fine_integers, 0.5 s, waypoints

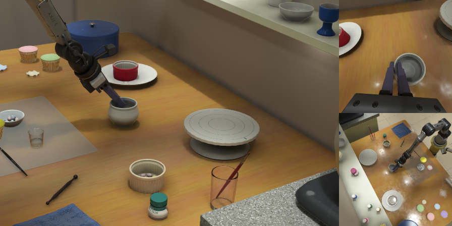R 546 232 803, 58 26 -77, 24 -96 -15, 8. Camera 374 -1234 1489, 19 88 -44, 98 -19 4
54626,23175,80314,-27512,-2668,-9502,814

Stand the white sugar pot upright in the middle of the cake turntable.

54886,22948,86436,-27572,-2397,-9505,48
